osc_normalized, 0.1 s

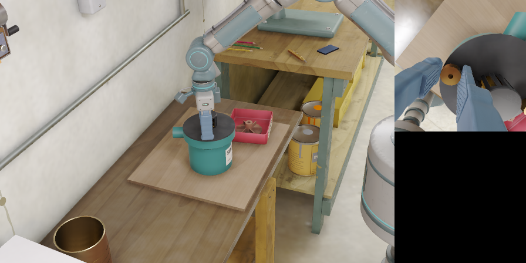R 602 201 173, 0 0 -100, 55 -84 0, 27. Base. Camera -58 1294 1017, 45 -70 -55, -86 -50 -6

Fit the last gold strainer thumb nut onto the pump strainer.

[0.005, -0.001, -0.003, 0.002, -0.007, 0.030, 0.12, 0.000, 0.000, 0.000]
